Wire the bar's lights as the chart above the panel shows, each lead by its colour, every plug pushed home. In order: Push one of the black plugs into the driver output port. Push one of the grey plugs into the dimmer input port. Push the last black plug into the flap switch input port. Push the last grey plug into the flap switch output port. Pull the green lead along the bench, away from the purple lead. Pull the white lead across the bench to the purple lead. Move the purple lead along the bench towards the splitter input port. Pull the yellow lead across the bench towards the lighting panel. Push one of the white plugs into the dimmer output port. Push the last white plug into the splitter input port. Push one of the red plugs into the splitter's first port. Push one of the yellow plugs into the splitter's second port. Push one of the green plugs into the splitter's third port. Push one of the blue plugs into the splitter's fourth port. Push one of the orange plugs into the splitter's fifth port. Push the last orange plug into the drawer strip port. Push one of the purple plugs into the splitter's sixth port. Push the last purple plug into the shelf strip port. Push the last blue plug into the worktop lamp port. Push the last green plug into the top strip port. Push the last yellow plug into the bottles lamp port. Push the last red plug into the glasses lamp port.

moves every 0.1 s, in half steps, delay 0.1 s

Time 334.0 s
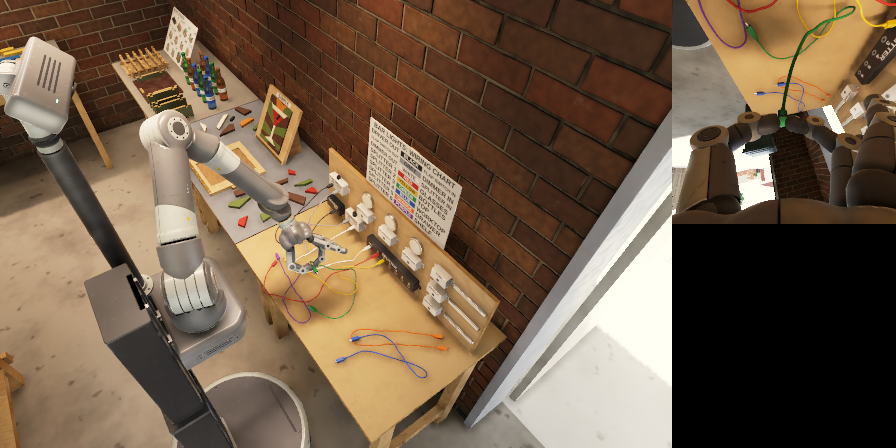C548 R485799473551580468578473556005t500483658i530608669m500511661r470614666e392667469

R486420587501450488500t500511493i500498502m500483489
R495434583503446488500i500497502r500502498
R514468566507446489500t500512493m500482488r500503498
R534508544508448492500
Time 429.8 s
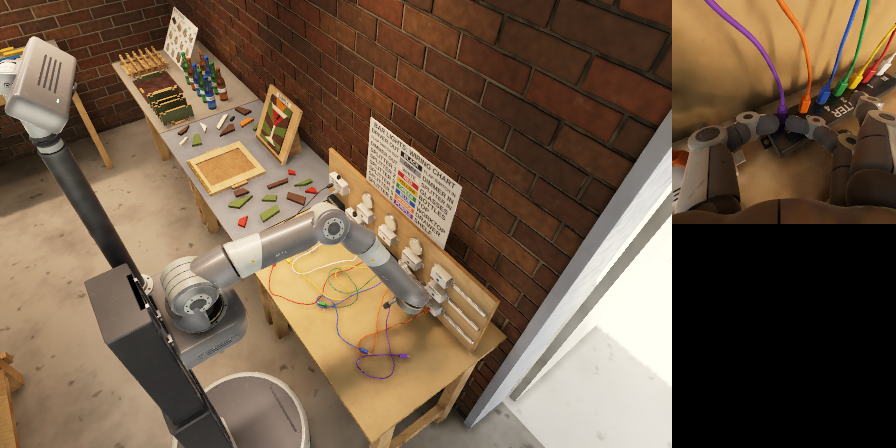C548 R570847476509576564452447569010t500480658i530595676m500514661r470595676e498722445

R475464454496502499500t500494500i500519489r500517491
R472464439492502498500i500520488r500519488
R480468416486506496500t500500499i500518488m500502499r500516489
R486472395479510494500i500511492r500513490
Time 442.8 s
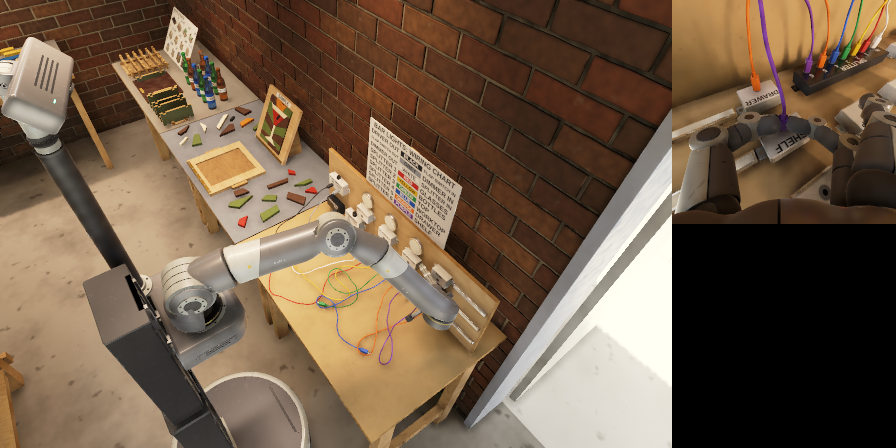C548 R586828453509575566452446569006t500483657i530602673m500513659r470602673e504717430

hold
hold
R508500508t500508496i500501500m500487493r500501500
R501500504t500499500i500503499m500499500r500503499
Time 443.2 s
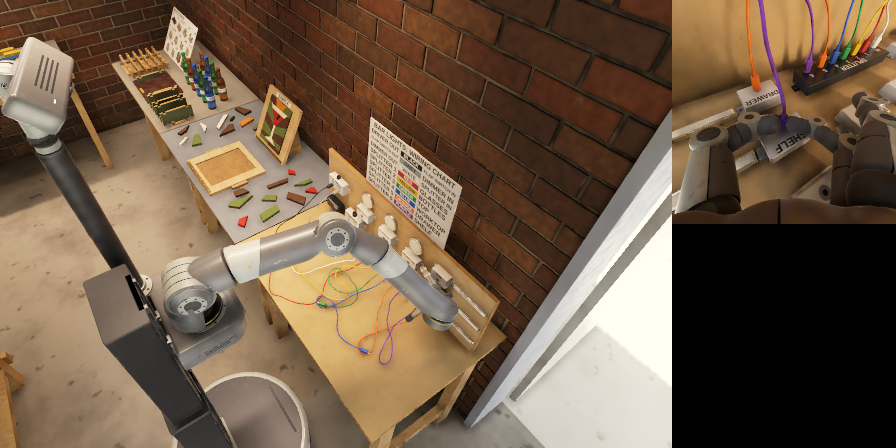C548 R586828453510575566452446569006t500483657i530597675m500513659r470598675e504716430

R501500502t500498500i500502499m500501500r500502499
R499496502t500497500m500502500e498502508
R490486489t500497500m500503500
R478474472500502500500t500494500i500508496m500507500r500507496
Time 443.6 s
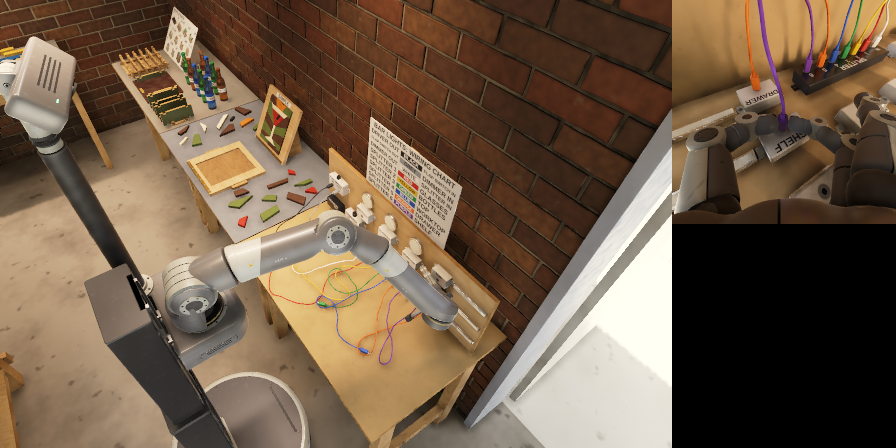C548 R585827452510575566452446569013t500480657i530599674m500516659r470599674e503715431

R459464458496508499500t500494500i500516490r500515491
R443466456492514500500t500497500i500516490r500516490
R429482469485524500500i500514490r500515489
R423500480479534501500t500500501i500511491r500511491
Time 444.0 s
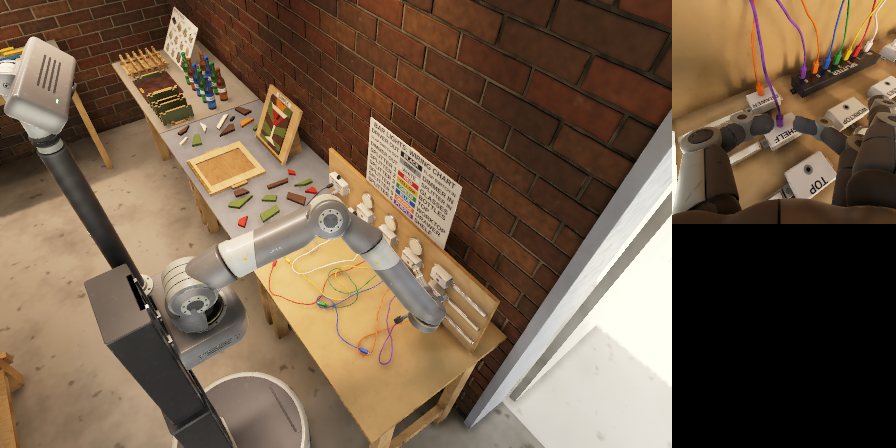C548 R574821443518578560460450577023t500475657i530616664m500522660r470616664e497700437

R415514484475540502500r500508494e430448587
R408524480472546505500i500505496r500505496e422462593
R406534480471548509500e423476588
R408538480472550511500i500501499e425488582
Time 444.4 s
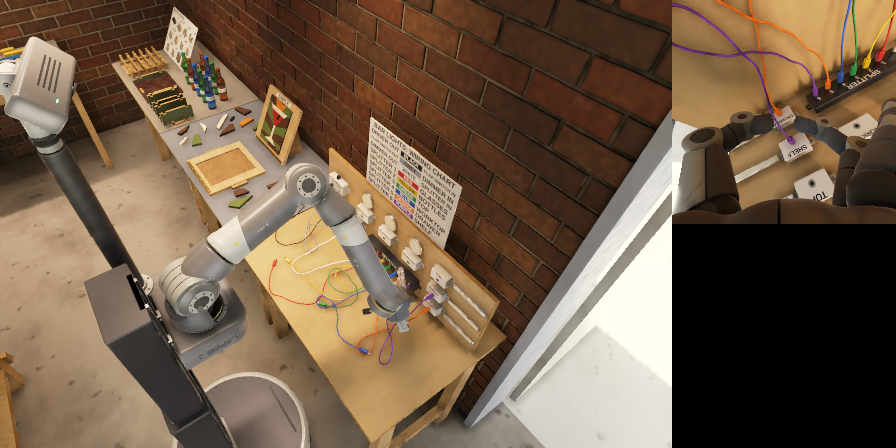C548 R554826439531588536491466593023t500475658i530625657m500522660r470624657e481691455

R410538479474550514500e429496573
R409538476475550516500e437498560
R409540476477550519500i500504497e449500545
R411544477478548519500
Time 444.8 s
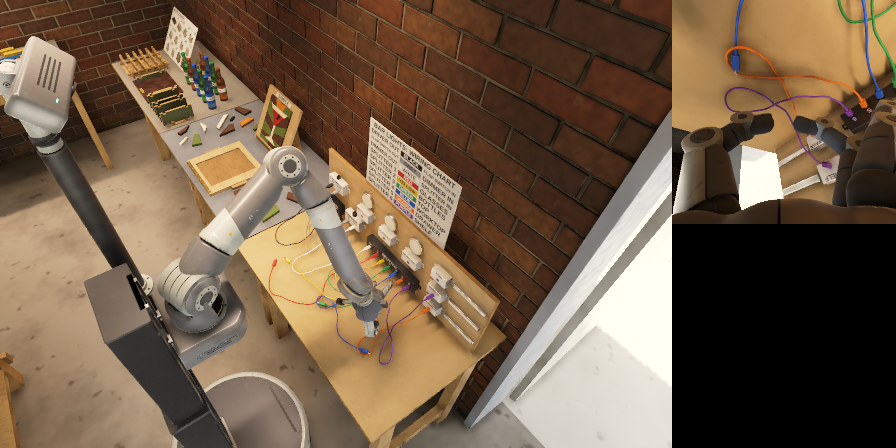C548 R535834433528596508530483594023t500475658i530622659m500522660r470625657e468690467

R417552476483544518500i500503497
R425564478485536517500
R441564482490526514500e508542517
R459552489496516509500e509540513
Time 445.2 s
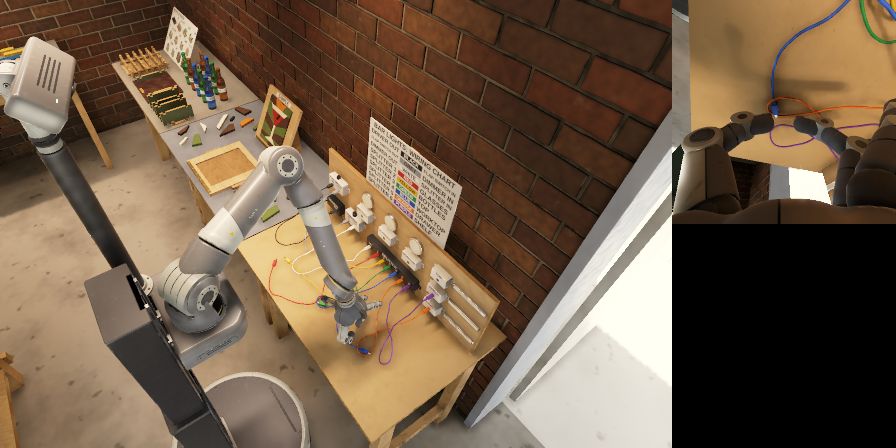C548 R519847428517598492556498583023t500475658i530625656m500522660r470625657e468696471

R475536493497508505500
R489516495
hold
hold
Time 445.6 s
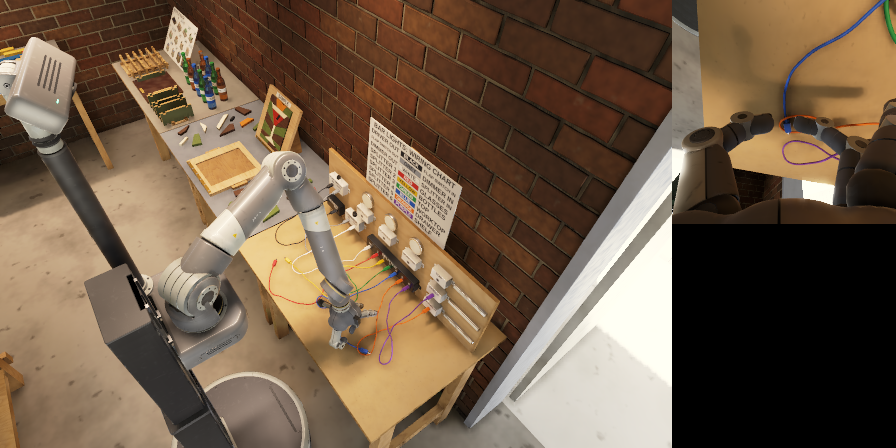C548 R515851427514598490559500581023t500475658i530625656m500522660r470625657e469699472

hold
R500520500
R502542501
R502548501
R502542501
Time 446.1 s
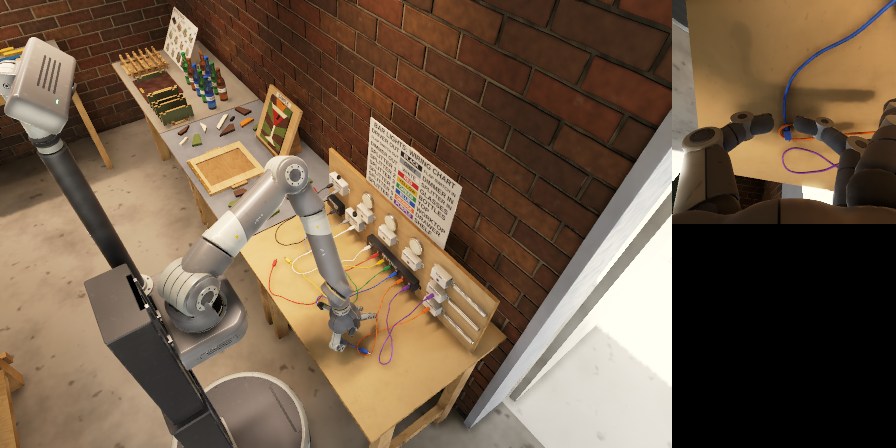C548 R515858427514598489559500581023t500475658i530625656m500522660r470625657e471706473

R500536500
R500528500
R501516502
R500504500e497510505
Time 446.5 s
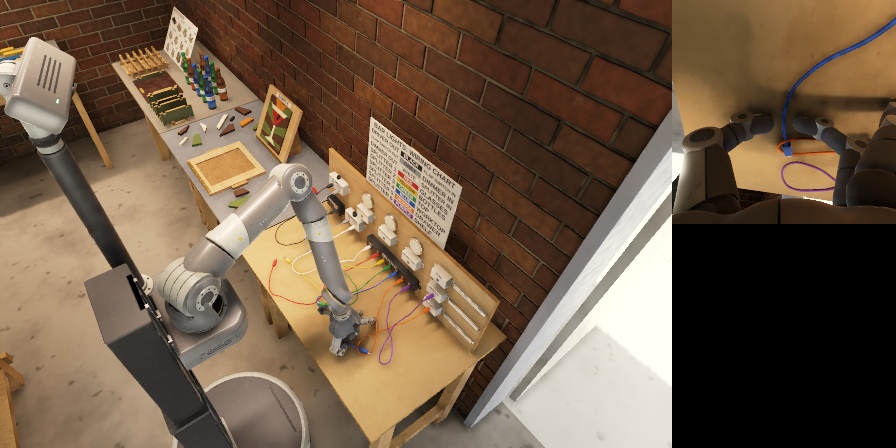C548 R515864428514598490559500581023t500475658i530625656m500522660r470625657e472711473

Ri500499501
Rt500504500m500496500
Rt500504500
Rt500504500m500496500
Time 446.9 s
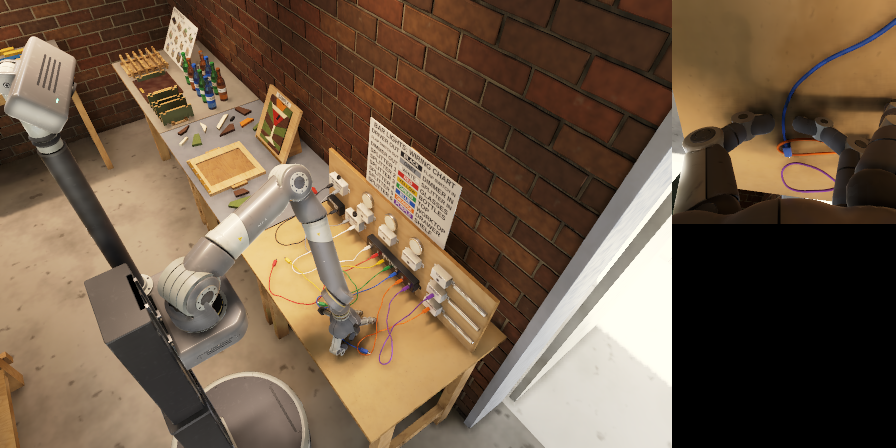C548 R515864427514598490559500581018t500478657i530626656m500519660r470625657e472712474

Rt500503500m500496500
R500500500500500500500t500503501m500496501
Rm500496501
Rt500503500m500495500
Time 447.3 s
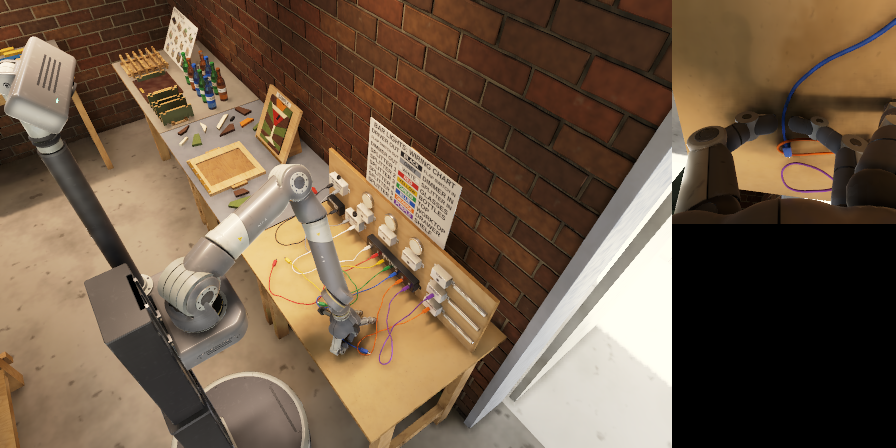C548 R515864428514598490559500581010t500481658i530625656m500515660r470625657e472712474

R500502500t500504500m500495500
Rt500504500m500495500
Rt500504500m500495500
Rt500504500m500495500
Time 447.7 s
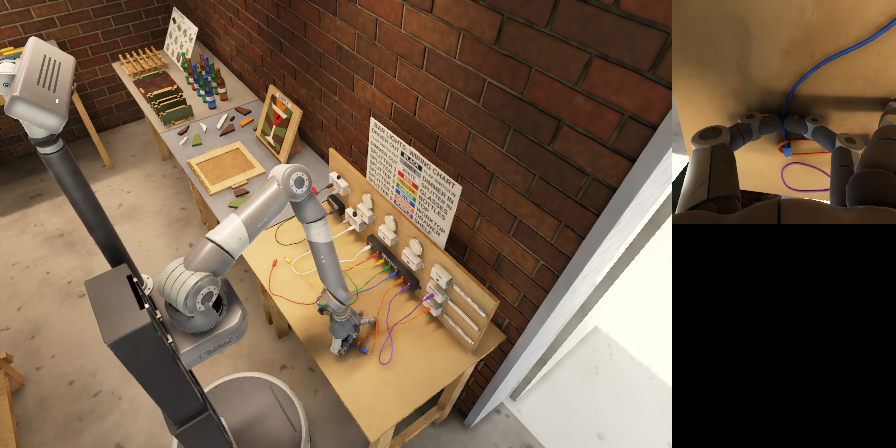C548 R515864427514598490559500581000t500485658i530625656m500509660r470625657e472712474

Rt500504500m500495500
Rt500504500m500495500
Rt500500499m500498499
Rt500506496i500496503m500489493r500497503
Rt500512492i500493506m500480486r500493506
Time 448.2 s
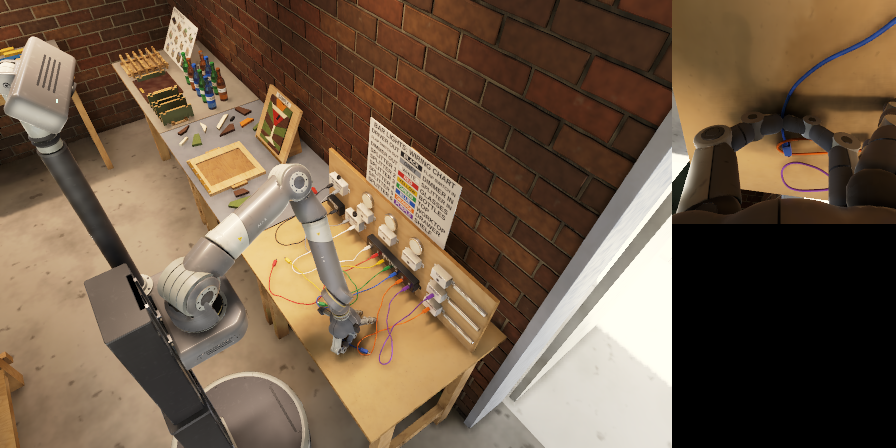C548 R515864428514598490559500581000t500487658i530624657m500507660r470624657e472712474

R498500501t500517489i500493506m500475481r500493506
R488490505500498500500t500516490i500493506r500492506
R481482510500496500500i500492506m500476482r500492506
R476476512498494499500i500492506m500475482r500492506
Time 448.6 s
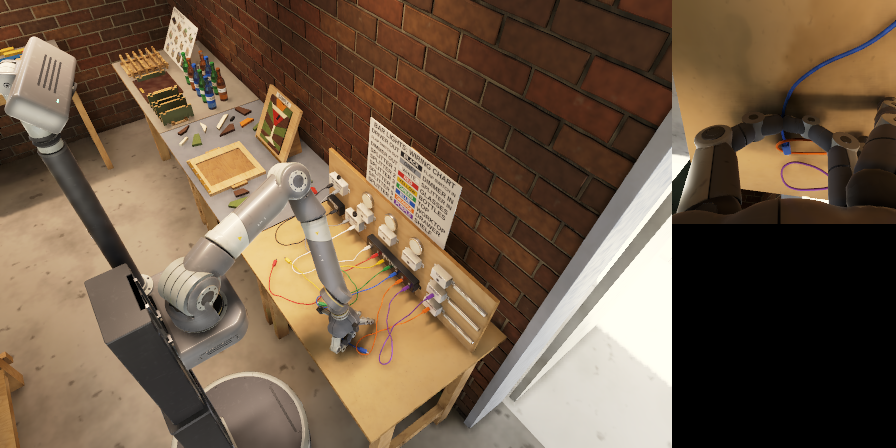C548 R513862429515599491557499582000t500488658i530617663m500506660r470615665e470710475

R472474513498492501500t500514491i500492506m500477484r500492505
R461480515499486502500t500511493i500492505m500481488r500492505
R449488514500480500500t500508495i500492505m500486492r500492505e443506537
R444496510500478500500t500508495i500492505m500487492r500492505e438520542
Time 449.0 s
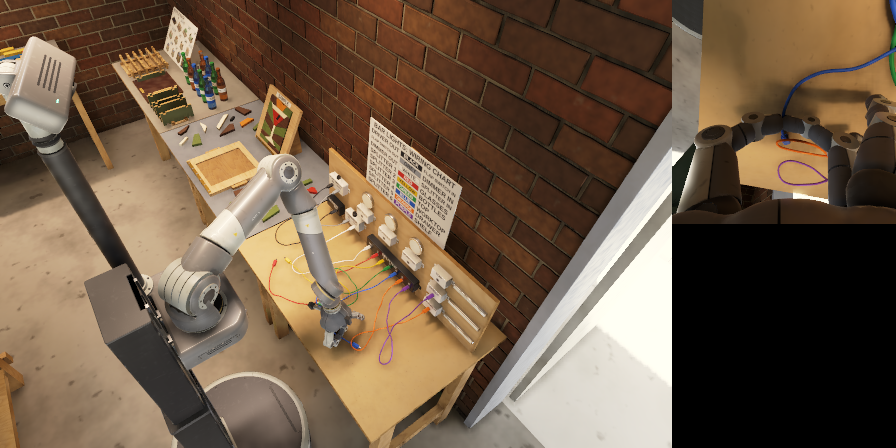C548 R505858432515599492548500587000t500487658i530608670m500506661r470605672e461707480

R445502504500476500500t500510494i500492505m500484490r500494503
R453510496500476500500t500509495i500492504m500485491r500497501
R462514488500476500500i500494503r500499500
R467516485500478500500i500495502m500486491r500497501
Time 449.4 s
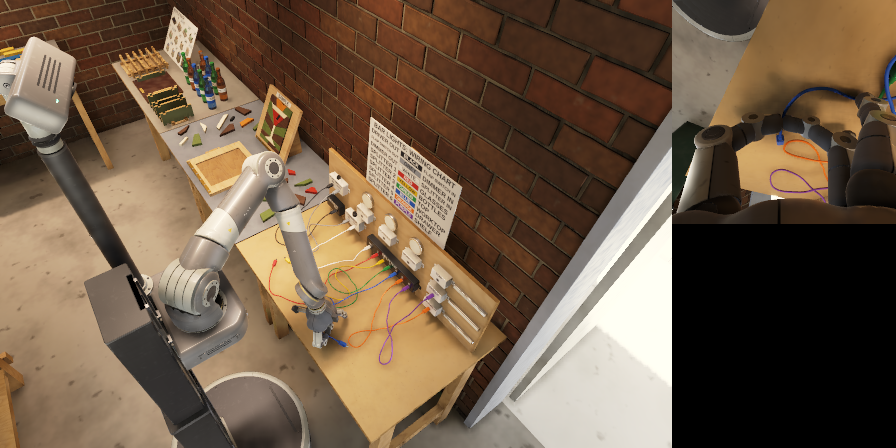C548 R494860431516599495532500595000t500487659i530598675m500506661r470599675e450714487

R474514489500482500500i500496502m500485491
R483510494m500485490r500497501
R493508496t500512492m500482488r500498501
Rt500513491i500494503m500480486
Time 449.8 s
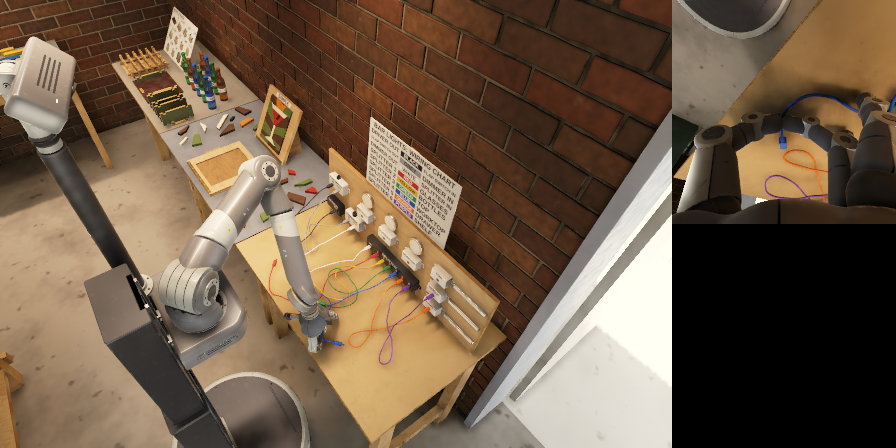C548 R491861430517598498525498597000t500487659i530601673m500506661r470595676e448718489

R496504499496498501500t500515490m500478484
Rt500516489m500476482
Rt500518488m500474480
Rt500517488i500495502
Rt500510492i500502499m500484487r500508496
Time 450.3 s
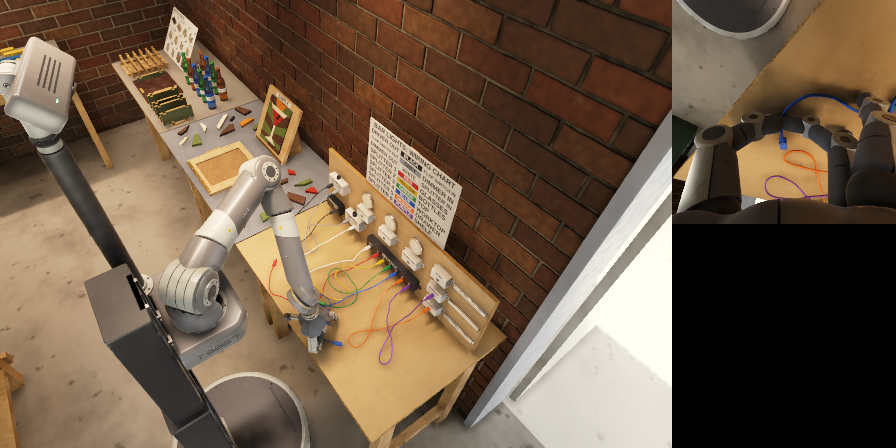C548 R491861430517598498524498597000t500487659i530601673m500506661r470595676e448718489

Rt500497497i500510494m500502495r500517491
Rt500487500i500519488m500516499r500521488
R499504502t500486501i500512492m500518500r500516489
Rt500488501i500514489m500516502r500512491
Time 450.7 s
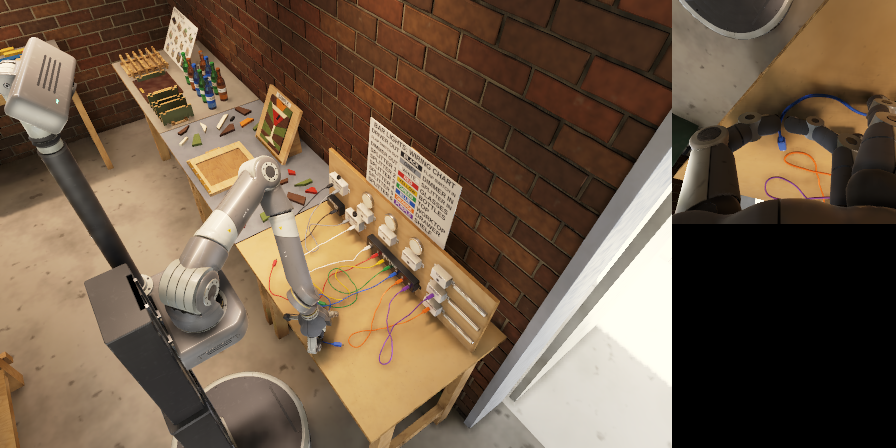C548 R491862430517598496524500597016t500479658i530618663m500518659r470615665e447719489

Rt500494500i500505496m500507501r500509492
Rt500498500i500508492m500501501
Ri500503497m500499500
hold
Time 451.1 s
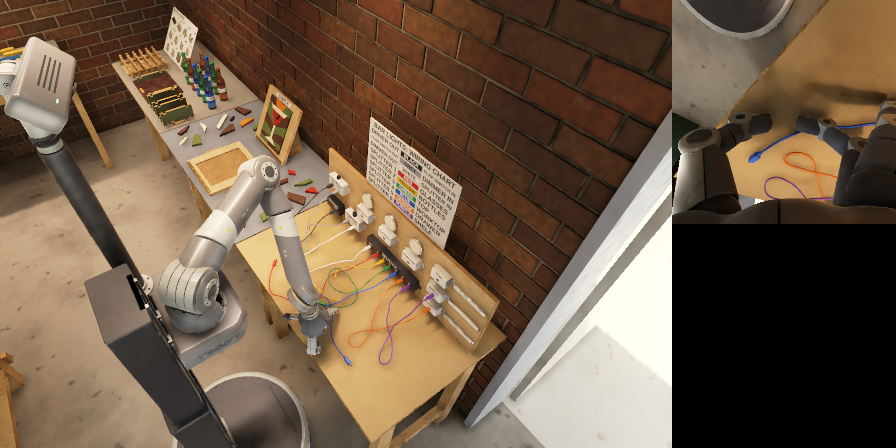C548 R491862430517598496524500597028t500473658i530624658m500524660r470624658e447719489

R500496500501500498500r500501499
R500484500502500494500
R500470500501500490500e466490510
R507464498500500484500e450496516
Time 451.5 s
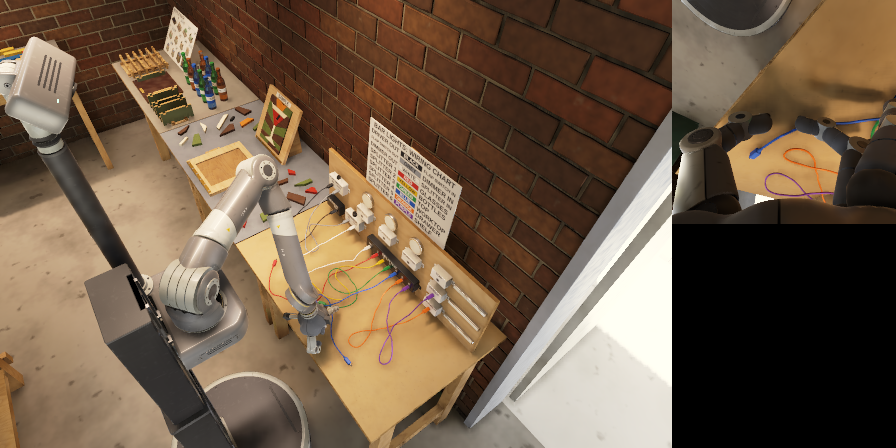C548 R491858430521598496524499597028t500473658i530624657m500524660r470624657e443717491

R517468496502498478500e448512517
R531480494502498476500e454532517
R537490491503498474500
R535494493502498476500
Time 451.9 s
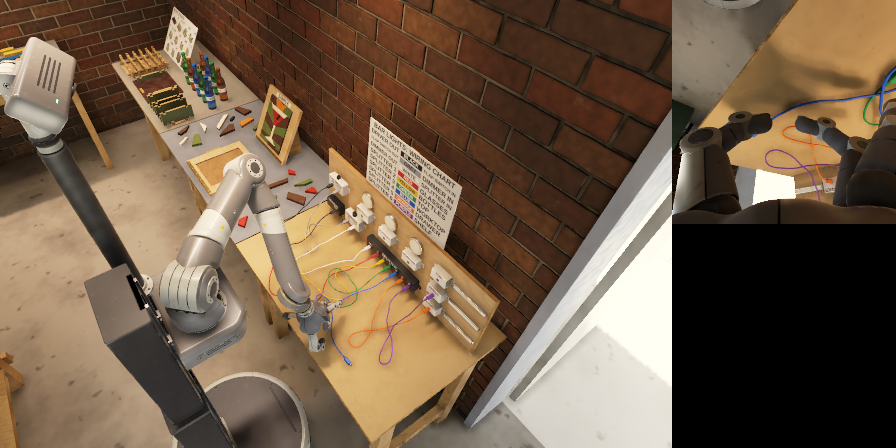C548 R497853429538593498522493597028t500473658i530624657m500524660r470625657e434723494

R526494494501498480500
R515496498501498488500
hold
hold
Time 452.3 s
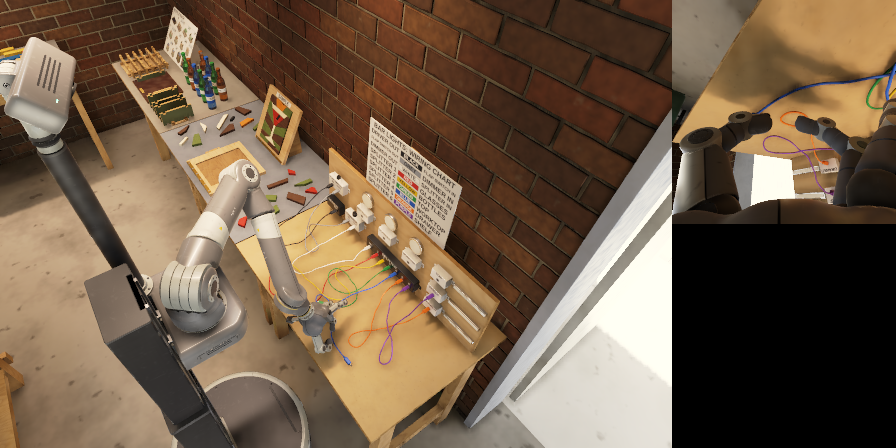C548 R501852428546589499520490598028t500473658i530624657m500524660r470625657e430728495

hold
R502480494500506500500
R506458491500512500500t500503498i500498502m500496498r500498502
R512438485500524500500t500501500i500501500m500499500r500500501
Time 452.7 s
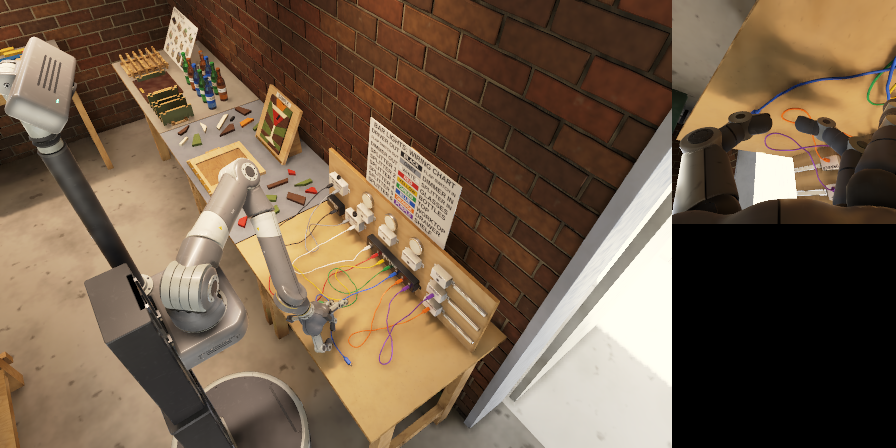C548 R502848427546589497524490597026t500474658i530624657m500523660r470624657e431723494

R519430476500538500500t500504498i500498502m500495498r500497503e520398478
R524450471500546500500t500507497i500494505m500490496r500493506
R526480470500550500500t500501500i500499500m500498500r500500499
R526504470500550500500i500505496m500504502r500503497
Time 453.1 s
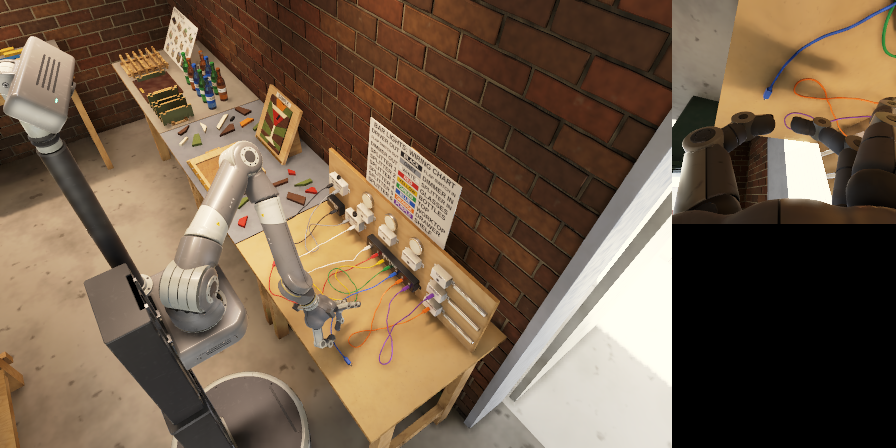C548 R506837421543589483554490584014t500478656i530618663m500516657r470620661e439704489

R526520470499548502500t500497502i500509492
R524542473499542502500i500505496
R521560476498534499500i500503497
R514558485498522499500i500501499
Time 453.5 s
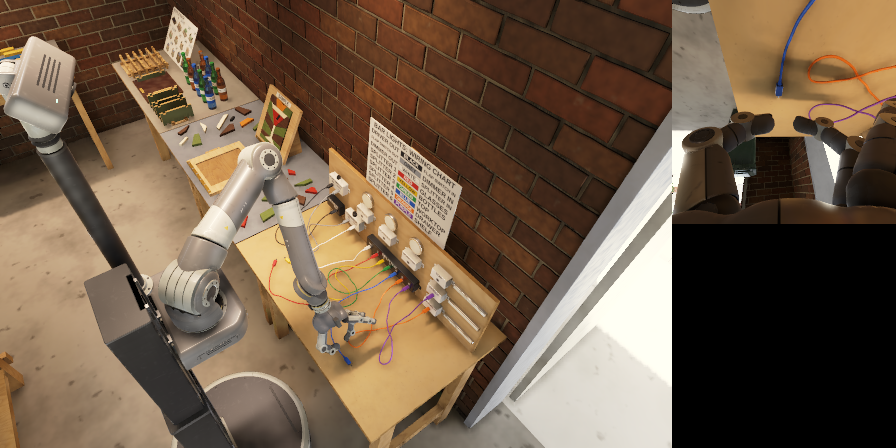C548 R511846414535589470578490562023t500476658i530624658m500522659r470624657e454705483

R506544493500510500500
R501524498
hold
hold
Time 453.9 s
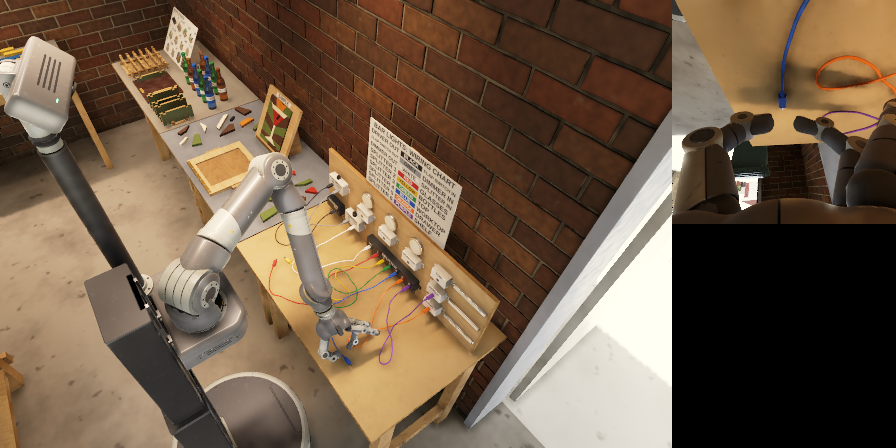C548 R512852414534589468580490559023t500475658i530625657m500522659r470624657e457710483

R500500500
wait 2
R505514495
R508530492500498500500
R508536492e504546507
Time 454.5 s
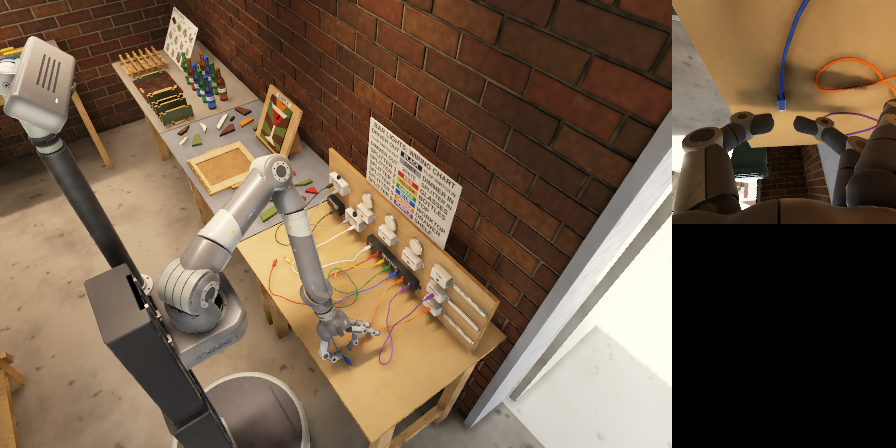C548 R513855413534589469580490559023t500475658i530625657m500522659r470624657e458714483

R505534495500498500500
R501528498
R500524500
R500514500
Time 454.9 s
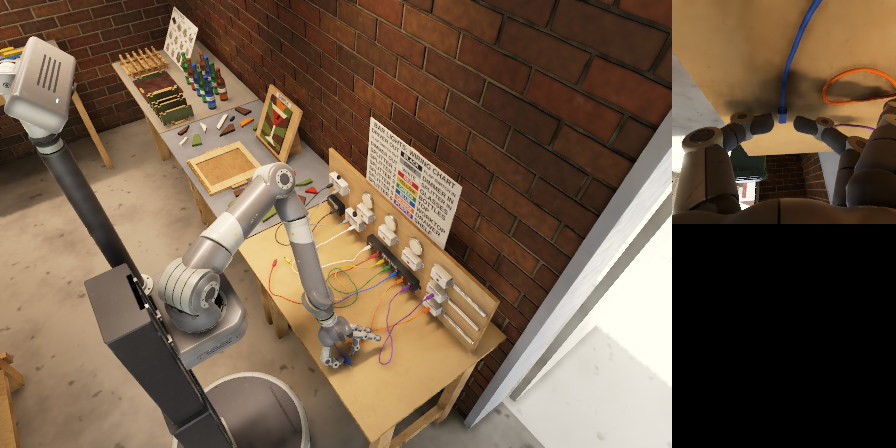C548 R514862412534589469580491560023t500475658i530625657m500522659r470624657e459722484

hold
hold
Rt500505500m500497501
Rm500496501
Rt500505500m500495500
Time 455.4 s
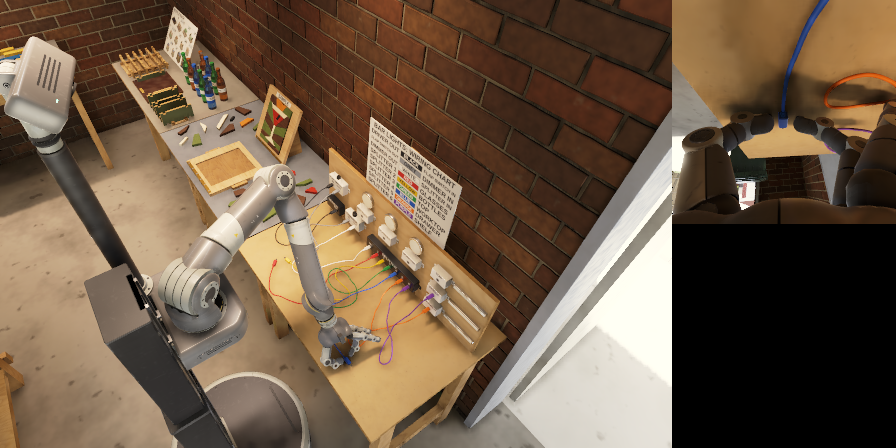C548 R514863412534589469580490560020t500477658i530625657m500521660r470624657e459722485

Rt500504500m500495500
Rt500503500m500495500
Rt500503500m500495500
Rt500504500m500495500
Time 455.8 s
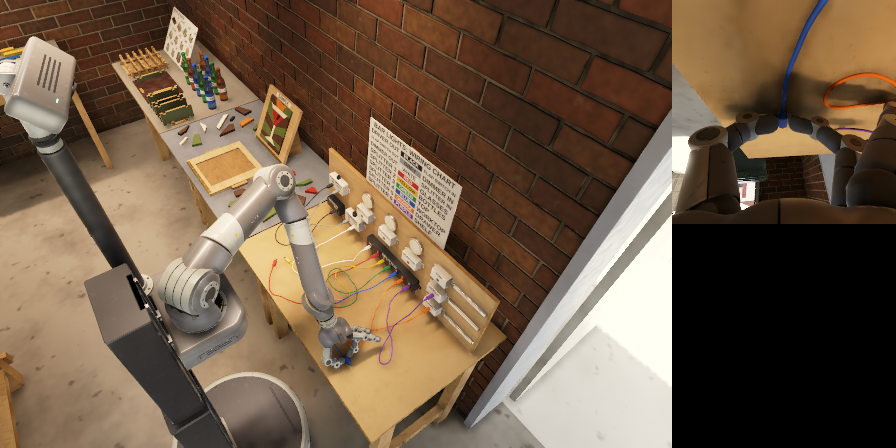C548 R514863412534589469580490560010t500482658i530625657m500515660r470624657e459722485

Rt500501500m500499500
Rt500503497i500497502m500492495r500498502
Rt500506495i500494505m500487492r500495505
Rt500504497i500493506m500492495r500493506
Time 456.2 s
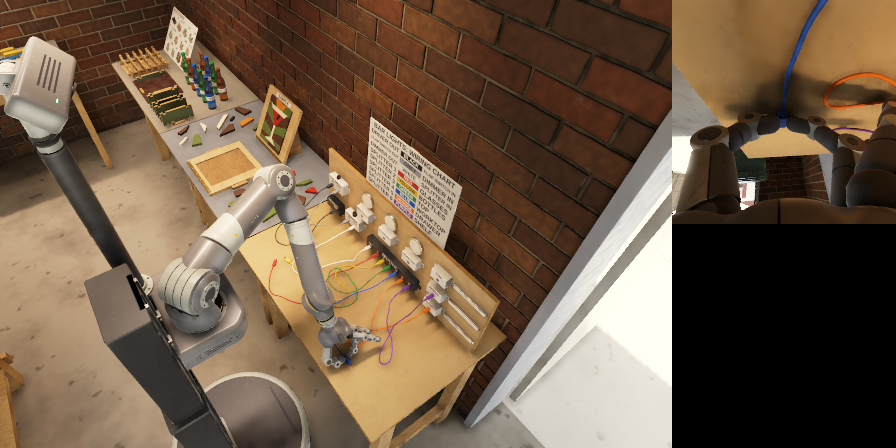C548 R514862412534589469580490560006t500483658i530622659m500512659r470623659e459722485

Rt500506497i500493506m500491496r500492506
Ri500492506m500490495r500495504
Ri500493505r500492505
Rt500507496i500492505m500489494r500492505
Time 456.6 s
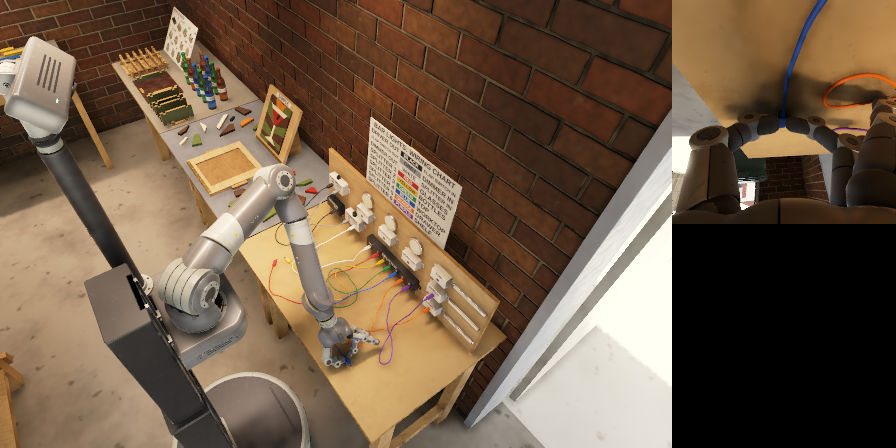C548 R514862412534589469580490560006t500483658i530615665m500512659r470614665e459722485

Rt500508496i500492505m500488494r500492505
Ri500492505m500487493r500492505
Rt500509495i500492505m500486493
R499498498t500510495i500492505m500485492r500497502
